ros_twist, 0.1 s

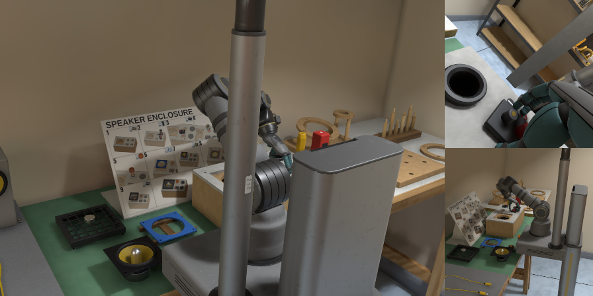R 322 -294 137, 1 -1 -100, -100 -1 -1, 50, tips 13 9 104, 20 71 105, 6 72 105. Base. Camera -610 590 729, 75 -54 -38, -57 -82 5

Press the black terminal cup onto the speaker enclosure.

twist: {linear: {x: -0.001, y: 0.001, z: 0.005}, angular: {x: 0.00, y: 0.00, z: 0.00}}
gripper: {position: 0.052}
thumb: {thumb_x: 0.000, thumb_y: 0.000, thumb_z: 0.000}
index: {index_x: 0.000, index_y: -0.012, index_z: 0.000}
middle: {middle_x: 0.000, middle_y: 0.014, middle_z: 0.004}
cmd_vel: {linear: {x: 0.000, y: 0.000}, angular: {z: 0.00}}
